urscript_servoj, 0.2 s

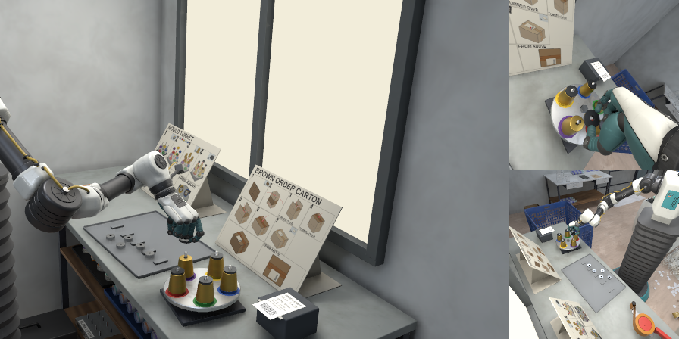R joints -9 53 103 15 -95 99, 331 -572 165, 0 0 -100, 1 -100 0, 17, tips 17 24 107, 17 68 108, 6 45 63, -10 43 56, -22 41 51. Torso joints 438. Base. Camera -763 -1370 827, 83 45 -31, 50 -87 7
servoj([-0.1558, 0.9206, 1.8001, 0.2634, -1.6648, 1.7207])
rq_move(210)
set_thumb([0.017, 0.024, 0.107])
set_index([0.017, 0.068, 0.108])
set_middle([0.006, 0.045, 0.063])
set_ring([-0.010, 0.043, 0.056])
set_little([-0.022, 0.041, 0.051])
set_torso([0.438])
set_base([0.000, 0.000, 0.0000])

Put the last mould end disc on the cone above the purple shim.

servoj([-0.1511, 0.9181, 1.7953, 0.2620, -1.6632, 1.7177])
rq_move(249)
set_thumb([0.017, 0.030, 0.104])
set_index([0.018, 0.060, 0.104])
set_little([-0.021, 0.041, 0.051])
set_base([0.002, 0.001, -0.0005])
